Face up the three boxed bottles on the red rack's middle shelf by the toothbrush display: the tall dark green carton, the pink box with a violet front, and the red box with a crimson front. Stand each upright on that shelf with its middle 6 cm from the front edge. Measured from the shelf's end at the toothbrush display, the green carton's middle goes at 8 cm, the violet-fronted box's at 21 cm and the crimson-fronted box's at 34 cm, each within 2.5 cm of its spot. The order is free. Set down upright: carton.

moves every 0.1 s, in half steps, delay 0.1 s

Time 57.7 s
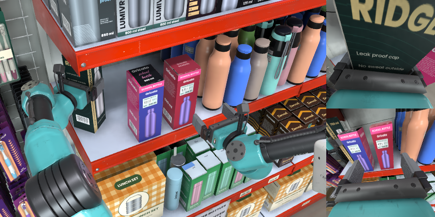C543 R540678441452500587587500548094 L447676474538500593593500462094

hold
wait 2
L500500500502500500497
hold
L500500500500500500497
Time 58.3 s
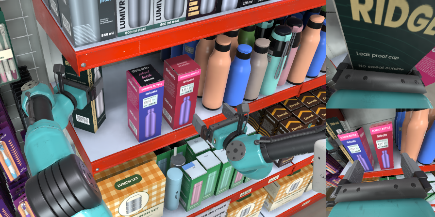C543 R540678441452500587587500548094 L447676474538500593593500462088

L500500500
L500500500500500500497
hold
L500500500500500500497
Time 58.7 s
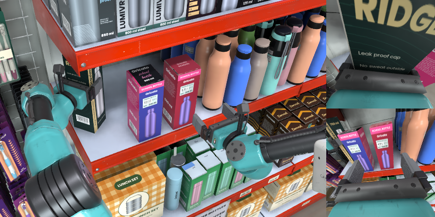C543 R540678441451500587587500549094 L447676474538500593593500462082

hold
L500500500500500500497
hold
L500500500500500500497
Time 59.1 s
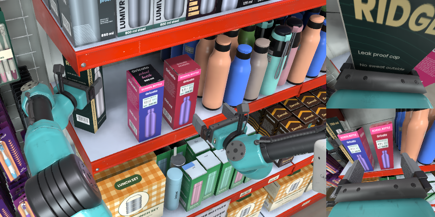C543 R540678441452500587587500548094 L447676474538500593593500462079

hold
L500494500
L500486500500500500497
L500476500
L500474500
L500480500
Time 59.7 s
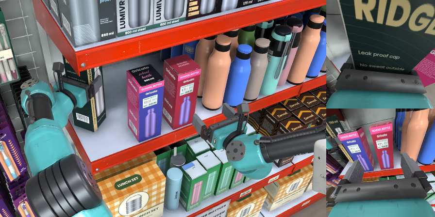C543 R540678441452500587587500548094 L447673474538500593593500462078

hold
L500496500
hold
hold
L504498494500504500500
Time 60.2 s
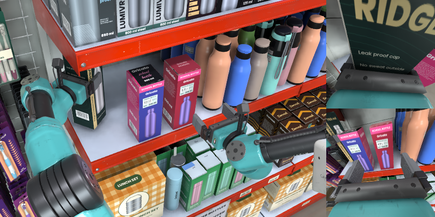C543 R540678441452500587587500548094 L447672474538500593593500462078

L511498486500510500500
L519500475500518500500
L527500467500524500500
L530500459500528500500
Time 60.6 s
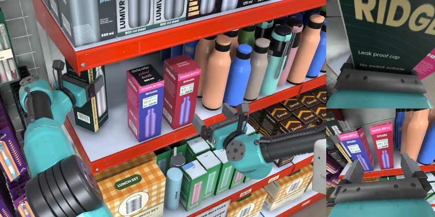C543 R540678441451500587587500549094 L451672469549500587587500451078

L534500457500530500500
L536500457500532500500
L536498457502532500500
L534500455502532500500
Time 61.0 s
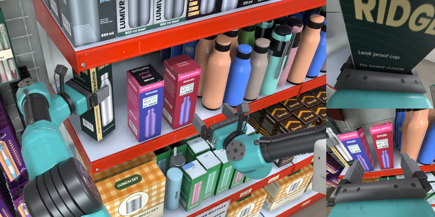C543 R540678441451500587587500549094 L459672459567500574574500433078

L534500457500532500500
L531506463500528500500
L525512469500522500500
L515520481500514500500
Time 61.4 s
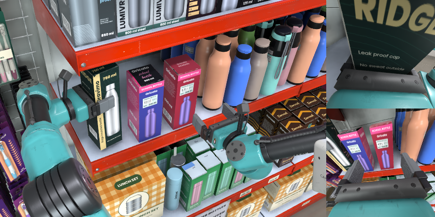C543 R540678441451500587587500549094 L465674451581500559559500419078

L508522492502508500500
L502514498
L500504498
hold
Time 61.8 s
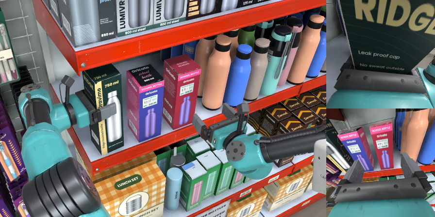C543 R540678441451500587587500549094 L466677450583500556556500417078

hold
L500498500
hold
hold
hold
L500500500500500500515
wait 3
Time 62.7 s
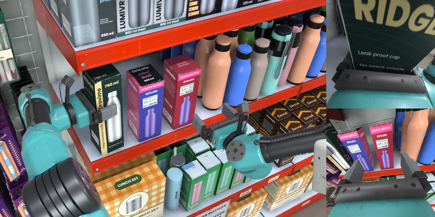C543 R540678441452500587587500548094 L466676450583500556556500417093

L496502496
L484502489
L465502477
L445500464
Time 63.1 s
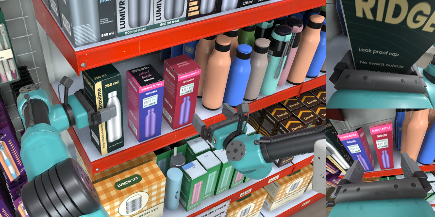C543 R540678441451500587587500549094 L463677448583500556556500417093

L434500450500498500500
L436500440500492500500
L456500436500482500500
L481500433500472500500
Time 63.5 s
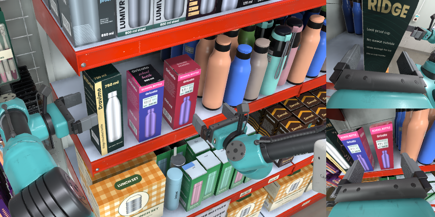C543 R540678441451500587587500549094 L450677437580500560560500420093

L501500432498468500500
L510500438498468500500
L510500448500470500500
L509500462500478502500
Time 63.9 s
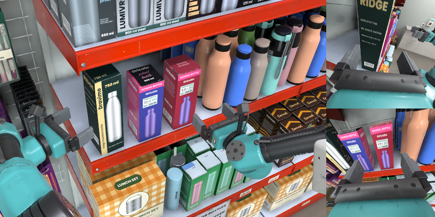C543 R540678441451500587587500549094 L451677423564500577577500436093

L505500478500488502500
L502500492500496500500
L500500498
hold
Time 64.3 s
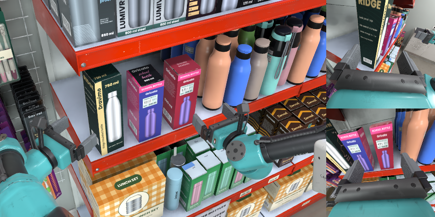C543 R540678441451500587587500549094 L451677418557500582582500443093

hold
hold
hold
hold
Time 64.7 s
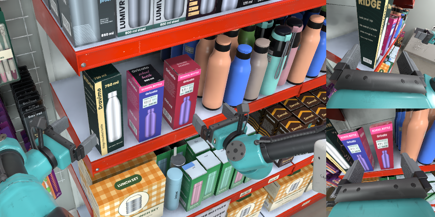C543 R540678441451500587587500549094 L451677418557500582582500443093

hold
hold
hold
hold
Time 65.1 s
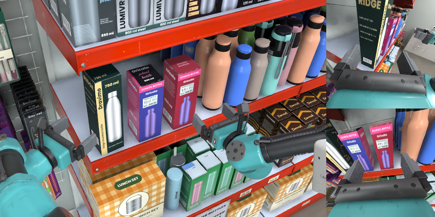C543 R540678441451500587587500549094 L451677418557500582582500443093

done
